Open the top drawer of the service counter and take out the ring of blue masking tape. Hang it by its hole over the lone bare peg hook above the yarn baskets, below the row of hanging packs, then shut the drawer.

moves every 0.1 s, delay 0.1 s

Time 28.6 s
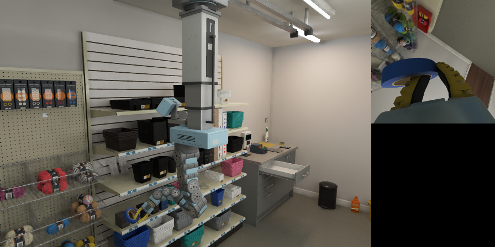C507 R414721642437559450575564481014e505701655

B503547533
B504542530
B505538527
B505533523
B505528520
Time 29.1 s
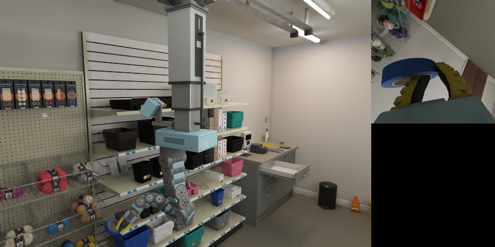C507 R392721609443559443576564491014e482701634

B504522517
B503517513
B503512509
B502507505
hold
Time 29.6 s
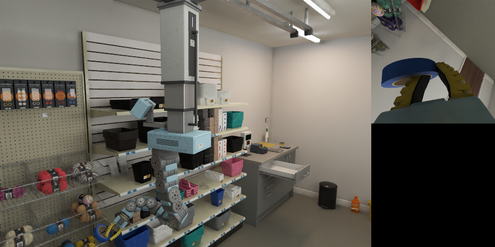C507 R383721594447559439577564495014e471701624

hold
hold
hold
R483485506499501503500
R465471511498502506500
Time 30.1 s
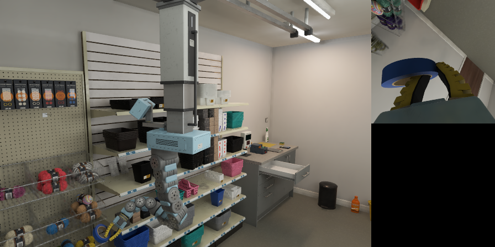C507 R382721593447559439577564495014e470701623

R458464512498503508500
R461463510498504508500e469492513
R464462509498504507500e471490513
R464459509499504508500e470489512
R466458506499504508500e470488510
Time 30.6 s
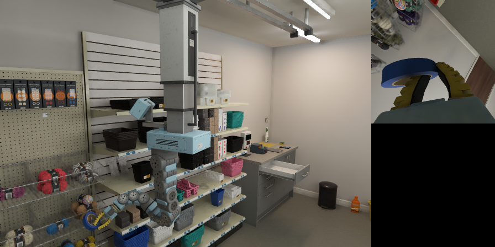C507 R362702599437550440568572489014e452697630

R467458505499504507500
R468457505500504507500
R469456505500504506500
R470455504500504506500e469479510
R471454504500504506500e471478510
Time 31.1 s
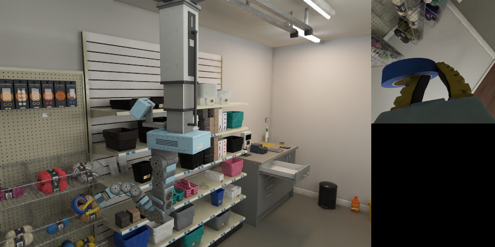C507 R344679602428541444558580484014e434689635

R473454504501504506500e471476508
R473453503501504506500e471475507
R474452504501504506500e470473507
R475453504501504505500e471472506
R475452504501504505500e471470506
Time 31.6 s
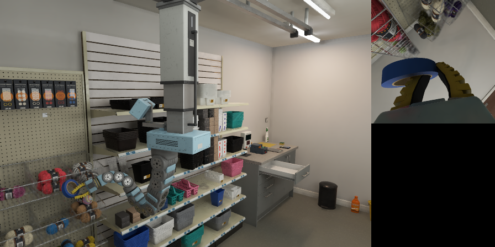C507 R328653603421534450548585481014e417675640

R475453505501504505500e472469505
R477452506501504505500e472466505
R477453507501505504500e474465504
R477452508502505504500
R478452508502504503500
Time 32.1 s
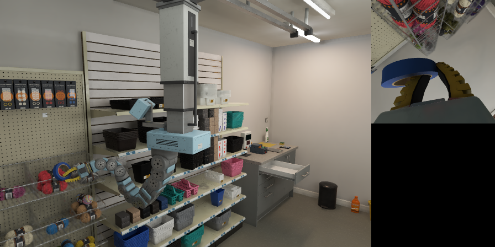C507 R315626606415528456540589480014e400656643

R479452509502504503500
R478453511502505503500
R478454513502505502500
R479453513502505502500
R479454516503505502500
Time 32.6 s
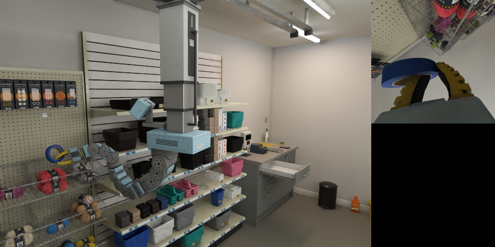C507 R302599611411526463534592480014e386633643

R479454517503505502500
R480454518502505502500
R481455519502505502500
R482461519502504501500
R485467516502504501500
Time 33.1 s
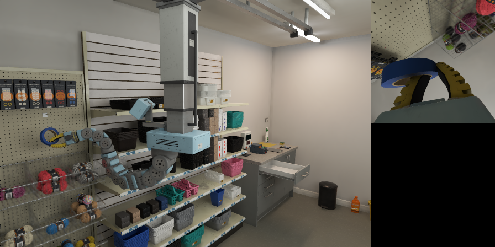C507 R291574620407525471530593482014e376609641

R491483510502503501500
R497496504
hold
hold
hold
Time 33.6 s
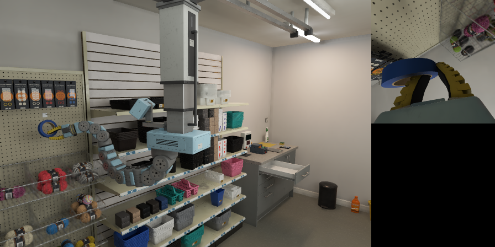C507 R286564624406524475529594483014e373600639

hold
R498487519504505504500
R496473536508510507500
R497468542509513508500
R498469540509513509500
R493477535508511508500
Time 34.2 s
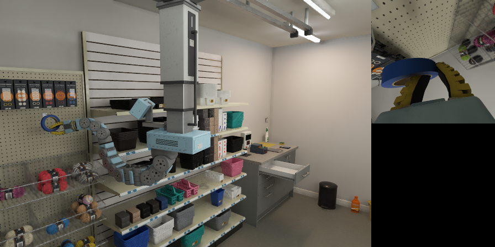C507 R285555637402518488519597488014e373595639

R486486531507508506500
R481496527504505504500
R480499523
R483502518
R486503515
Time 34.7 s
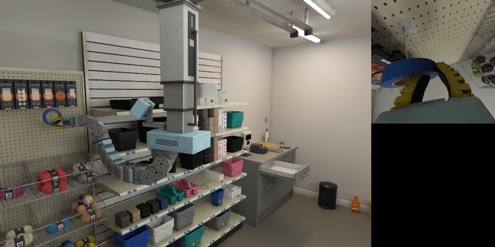C507 R277549653400510501510599496014e370591639

R487507513
R488506512
R489505512
R489506512
R489505511
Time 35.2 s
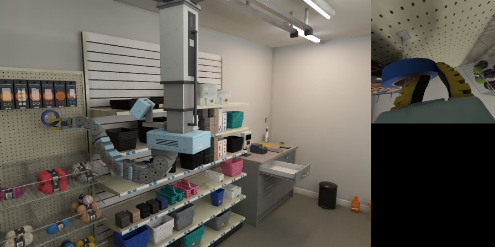C507 R269552660400509502509600496014e368588642

R488504511
R489506511
R492507508
R496505504
hold
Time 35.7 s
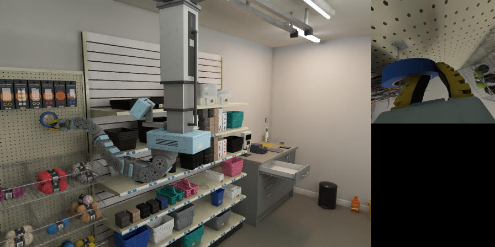C507 R263555666400509501509599496014e367586644

hold
R500500500500500499526
hold
hold
hold
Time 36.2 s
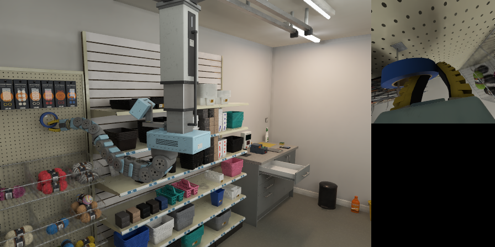C507 R263555666401510502510599496026e367585644

R501499499
R509498496
R517498493
R521501491
R524501489499500500500
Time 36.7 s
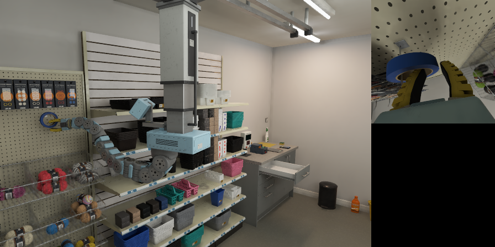C507 R267554665400510502509599496037e368588644

R527501487498502499500
R528505485497505496500
R530511477496506494500
R531517470494507493500
R527528466495506492500
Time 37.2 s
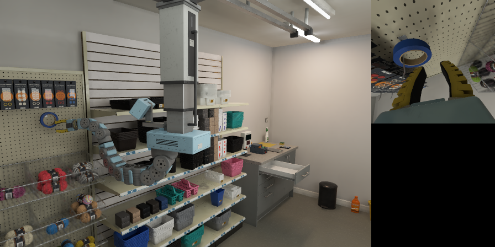C507 R283556656401513508513599492037e374597641

R520533465496503492500
R514539466497500492500e510519491
R511540466498498492463
R509545468499497492500
R509543469500495493500
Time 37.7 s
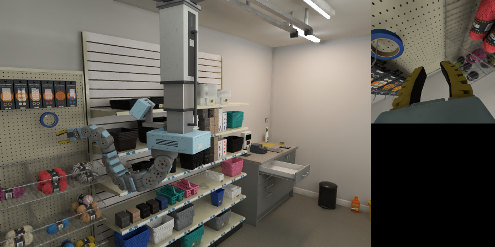C507 R294574637404527512525596485037e380609635

R507546470500494493500
R507546471501493494500
R508548473502492494500
R510548473502491494500
R510548475502490494500
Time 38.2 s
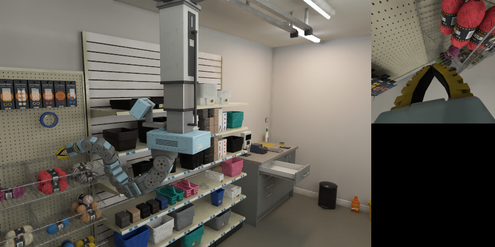C507 R299599621407536503536593491000e384625633

R511548476503490494500
R512548476503489495500
R514548477503488495500e518530503
R515548479504488495500e521528506
R517548481504488496500
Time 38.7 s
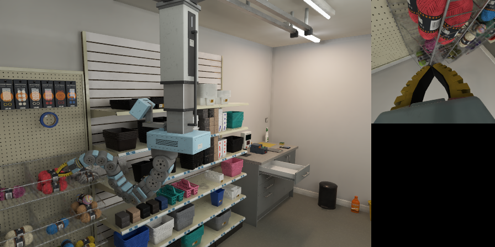C507 R306624607411544488544590504000e391643632

R519548481504487497500
R520547482505486497500
R521545483505486497500
R523545484505486497500e524527503
R525546485505486497500e526527503
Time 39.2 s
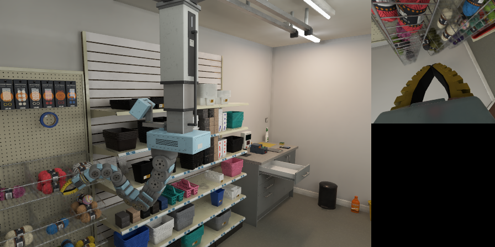C507 R317650597419551472545586524000e403661633

R526545486505486498500e527526503
R528544487505485498500e528525503
R530544489505485498500e528523503
R530543490505485499500
R532542490505485499500
